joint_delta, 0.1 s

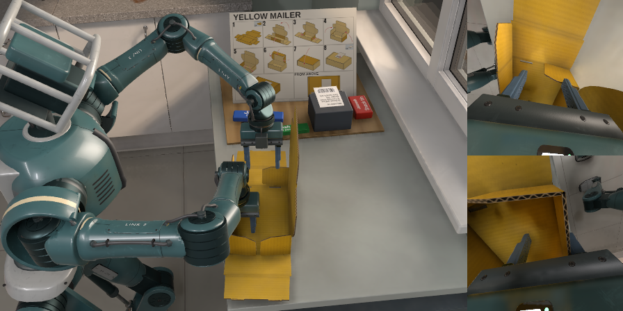R joints 97 16 -111 98 -86 64 -1, 424 0 15, 4 11 -99, -99 14 -2, 60. L joints 113 34 -124 90 -64 65 -52, 505 165 84, 0 -12 -99, 99 -13 2, 70. Torso joints 353. Base. Camera 385 -947 1056, 3 77 -64, 100 -8 -5

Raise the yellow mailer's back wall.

R477498497473513495472494 L480503499497505494492501 T498 B500500500
